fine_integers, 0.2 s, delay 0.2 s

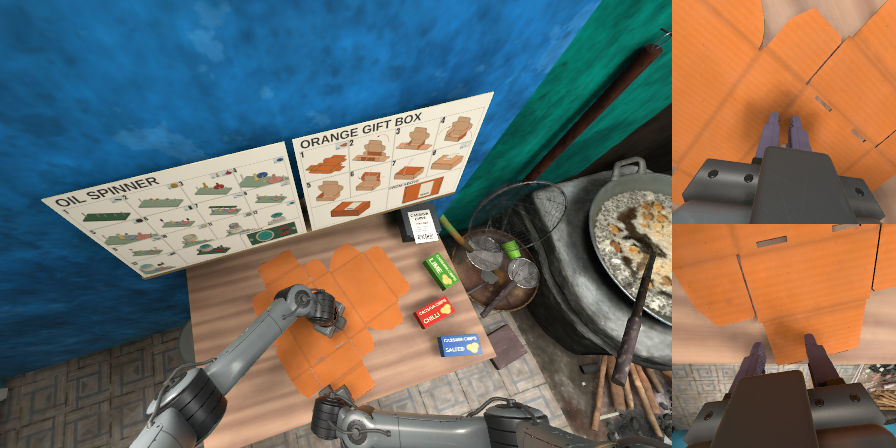R 114 6 872, 4 -10 -99, 36 -93 11, 54. L 309 -32 870, -13 -17 -98, -78 62 0, 16. Base. Head -12 66. Camera 218 -12 1842, 40 -8 -91, -21 -98 0
11436,625,87212,29796,5637,273,5395,30940,-3197,86970,12861,-26551,1393,1571,0,0,0,-2101,11508

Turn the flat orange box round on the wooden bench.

11484,599,86899,29811,5627,291,5395,30980,-3219,86339,12865,-26561,1377,1571,-1,10,0,-2098,11507
